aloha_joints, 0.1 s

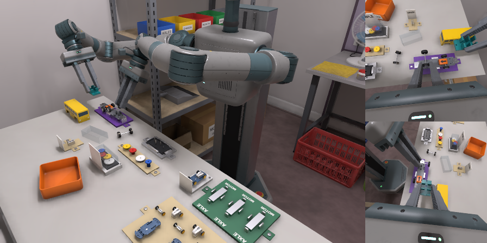R joints 51 71 -23 109 -66 97 -42, 497 -378 112, 8 57 -82, 99 -14 0, 33. L joints 102 -14 -88 105 -109 93 114, 464 -246 70, 50 -14 -86, -13 -99 9, 23. Torso joints 561. Base. Camera 1085 583 589, -67 -54 -52, -63 78 0
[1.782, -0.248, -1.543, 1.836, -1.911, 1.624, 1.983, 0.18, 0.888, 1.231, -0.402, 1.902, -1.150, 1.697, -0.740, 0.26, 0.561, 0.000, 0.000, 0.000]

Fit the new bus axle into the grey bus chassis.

[1.759, -0.265, -1.569, 1.859, -1.930, 1.624, 2.024, 0.13, 0.889, 1.230, -0.403, 1.902, -1.151, 1.698, -0.740, 0.20, 0.561, 0.000, 0.000, 0.000]
